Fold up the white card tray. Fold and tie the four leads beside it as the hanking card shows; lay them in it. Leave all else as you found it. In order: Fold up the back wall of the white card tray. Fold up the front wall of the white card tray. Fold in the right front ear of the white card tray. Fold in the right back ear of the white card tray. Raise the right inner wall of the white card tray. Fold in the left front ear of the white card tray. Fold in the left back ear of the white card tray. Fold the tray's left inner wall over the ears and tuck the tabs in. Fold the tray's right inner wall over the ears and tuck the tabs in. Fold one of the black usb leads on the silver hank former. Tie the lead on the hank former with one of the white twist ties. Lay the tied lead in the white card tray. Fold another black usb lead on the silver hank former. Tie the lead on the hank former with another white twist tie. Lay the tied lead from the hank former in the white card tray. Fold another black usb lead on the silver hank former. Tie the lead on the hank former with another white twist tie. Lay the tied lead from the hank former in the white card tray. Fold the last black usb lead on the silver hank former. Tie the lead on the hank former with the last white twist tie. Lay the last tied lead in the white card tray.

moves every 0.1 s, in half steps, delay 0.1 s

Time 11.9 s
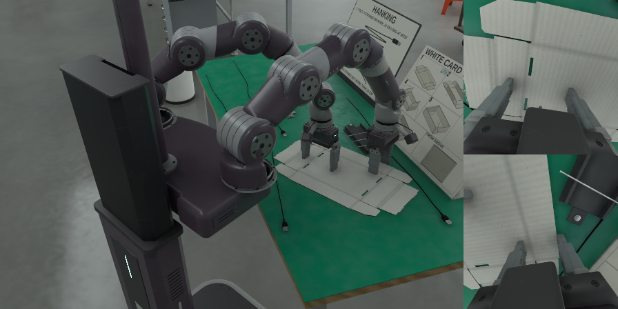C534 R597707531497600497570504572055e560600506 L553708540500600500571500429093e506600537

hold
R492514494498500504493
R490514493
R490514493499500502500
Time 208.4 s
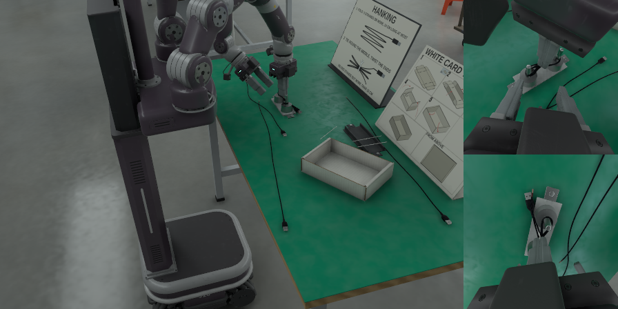C534 R535696635500600500411500454000e503586601 L520694643565568466454500411060e479585661

R497498496498618499500
R497500496498616499500
R497500496500608500500
R497498496501570498500
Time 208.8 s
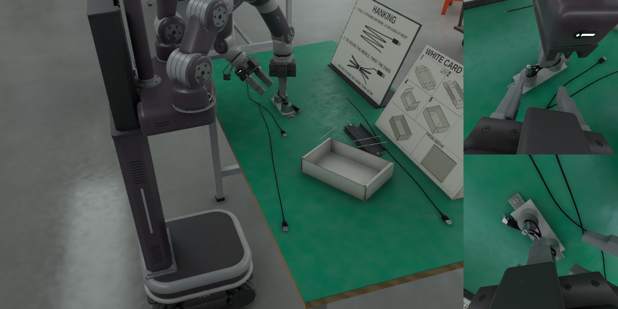C534 R534696635500600500406500535000e503586601 L520694643565568466454500411060e479585661

hold
R498498499498504499500
hold
hold
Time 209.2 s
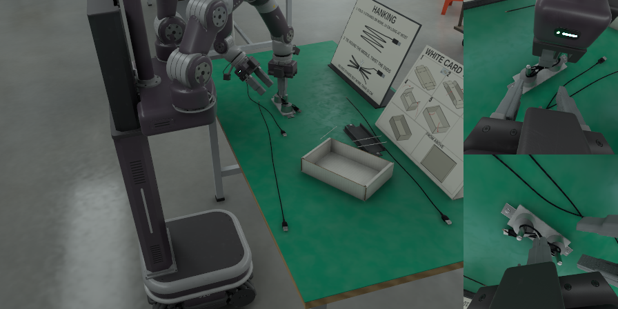C534 R534696635500600500411501546000e503586601 L520694643565568466454500411060e479585661

hold
Le516496504
Le537496510
hold
hold
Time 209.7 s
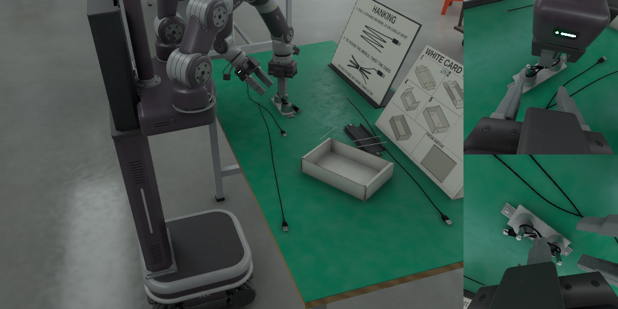C534 R534696635500600500411501546000e503586601 L520694643565568466454500411060e480585661

R497498496
hold
Le565500518
L498498499502500501495
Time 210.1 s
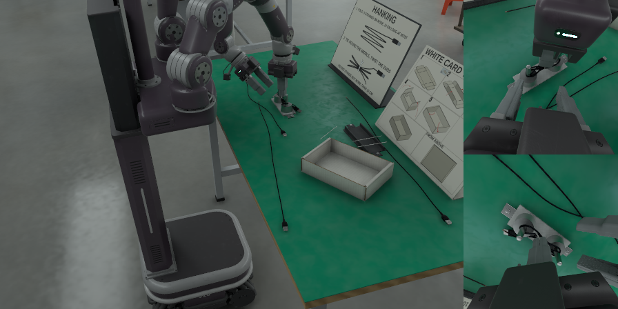C534 R534696635500600500411501546000e503586601 L520694643565568466454500411060e480585661

R498498499500472500500 L498494530526490507500
R498494499502430501500 L495486580565474513500
R499492497502400501500 L492476608578474522500
R497492496500386500500 L494472607557488534500
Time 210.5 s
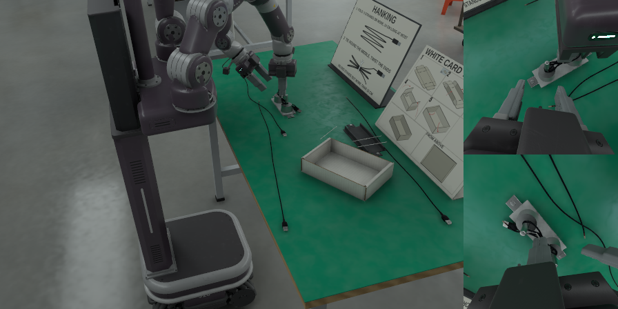C534 R534695635500600500400500505000e503585601 L520691656561579500464528411055e472577654

R499492497500404500500 L506474602529500544500
R500490500500456500500 L517476599513504549500
R501488498500496500500 L515478584507506544500
R499488497500508500500 L504484563503506529500
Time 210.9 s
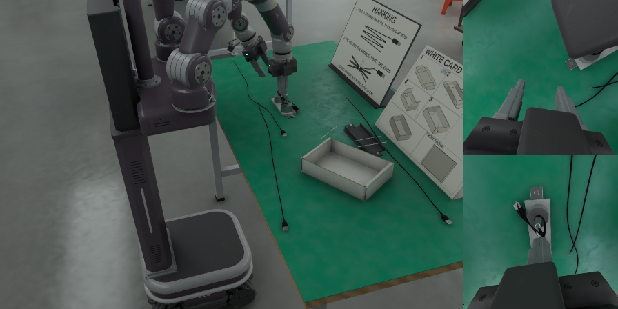C534 R534693635500600500406500466000e502584600 L522687675534594510452526416055e473570659

R499490497500508500500 L494488551503504517500
R496492498500508500500 L491490547503504513500
R496492498500508500500 L492494543502506510500
R499490497500508500500 L488496550501508512500
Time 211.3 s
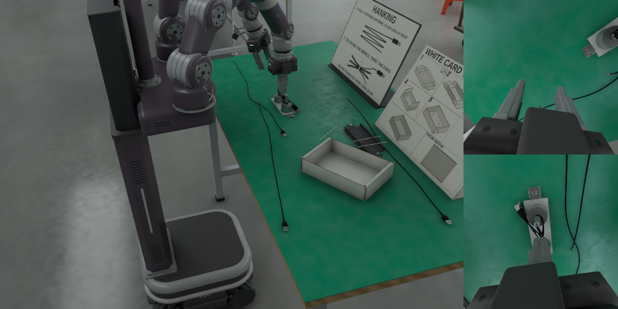C534 R534692635500600500404500472000e502584600 L521685686523597510446521419055e475569665

R499488497500512500500 L480498578503514515500
R499482497500506500500 L472498603507520517500
R499470497498482499500 L468498616507526517500
R500448496500468500500 L462496622505532516500
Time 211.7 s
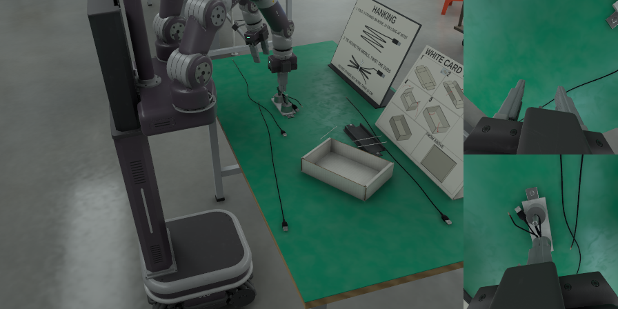C534 R534689635500600500404500470000e501582599 L517685704515599509433517427055e475571675

R500410491500478500500 L459496627506536514500
R504388479 L457496633507540513500
R510396458501498498500 L450494636505544512500
R511446438 L448496642505546512500
